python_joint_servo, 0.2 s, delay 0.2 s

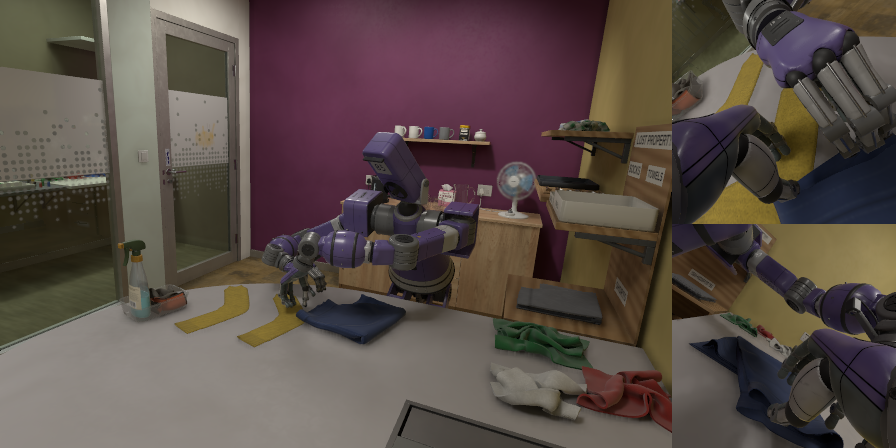R joints 24 62 10 110 134 -73 -79, 382 -227 61, 6 60 -80, 8 79 60, 35, tips 15 22 125, 21 72 125, 4 72 125, -12 73 122. L joints 120 -17 -85 55 91 -71 -26, 482 -241 47, 2 24 -97, 10 96 24, 35, tips 14 -22 125, 21 -72 126, 4 -72 125, -13 -73 122. Torso joints 268. Base. Camera 1563 445 617, -87 -45 -22, -47 88 4
right.servo_j([0.413, 1.074, 0.168, 1.925, 2.338, -1.279, -1.376])
right.gripper.move(0.035)
right.move_thumb(0.015, 0.022, 0.125)
right.move_index(0.021, 0.072, 0.125)
right.move_middle(0.004, 0.072, 0.125)
right.move_ring(-0.012, 0.073, 0.122)
left.servo_j([2.090, -0.294, -1.488, 0.956, 1.591, -1.241, -0.456])
left.gripper.move(0.035)
left.move_thumb(0.014, -0.022, 0.125)
left.move_index(0.021, -0.072, 0.126)
left.move_middle(0.004, -0.072, 0.125)
left.move_ring(-0.013, -0.073, 0.122)
torso.move(0.268)
base.move(0.000, 0.000, 0.000)

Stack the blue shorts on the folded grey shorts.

right.servo_j([0.473, 0.921, 0.276, 1.919, 2.202, -1.442, -1.251])
right.gripper.move(0.037)
right.move_thumb(0.015, 0.020, 0.125)
right.move_index(0.021, 0.073, 0.125)
right.move_middle(0.004, 0.073, 0.125)
right.move_ring(-0.012, 0.074, 0.122)
left.servo_j([2.099, -0.333, -1.482, 0.904, 1.596, -1.248, -0.469])
left.gripper.move(0.037)
left.move_thumb(0.015, -0.022, 0.125)
left.move_index(0.021, -0.073, 0.126)
left.move_middle(0.004, -0.073, 0.125)
left.move_ring(-0.013, -0.074, 0.122)
torso.move(0.267)
